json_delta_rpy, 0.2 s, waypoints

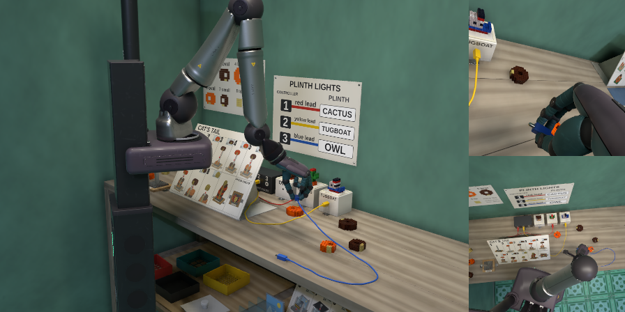R 387 -173 139, 7 3 -100, 96 -29 6, 7, tips 15 34 124, 23 57 126, 6 57 125, -10 43 56, -22 42 51. Base. Camera -212 -1426 602, 29 93 -24, 95 -30 0

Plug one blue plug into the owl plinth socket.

{"arm": {"position": {"x": 10.8, "y": 28.7, "z": 18.5}, "rotation": {"roll": 1.8, "pitch": -0.3, "yaw": -10.5}, "grip": 0.00, "thumb": {"thumb_x": 3.2, "thumb_y": 24.6, "thumb_z": -9.7}, "index": {"index_x": -2.2, "index_y": -13.7, "index_z": -5.3}, "middle": {"middle_x": -1.1, "middle_y": -11.7, "middle_z": -6.0}, "ring": {"ring_x": -0.1, "ring_y": 0.3, "ring_z": -0.3}, "little": {"little_x": 0.4, "little_y": 0.1, "little_z": 0.2}}, "base": {"forward": 0.0, "left": 0.1, "turn_left": 0.0}}
